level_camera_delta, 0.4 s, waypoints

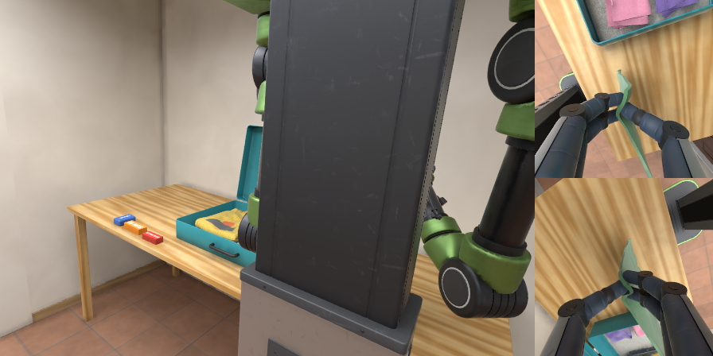R 434 325 824, 3 100 5, -82 6 -57, 0, tips 0 -4 140, 12 7 144, -12 7 144. L 246 326 955, 4 100 5, 84 -6 53, 0, tips 0 3 140, 12 -7 144, -12 -7 144. Base. Camera 636, 1 23 97, 100 -6 0

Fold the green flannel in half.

R497499495499500500500t500518489i500481490m500482491 L496499496500500500500t500481488i500517492m500517492 B500500500
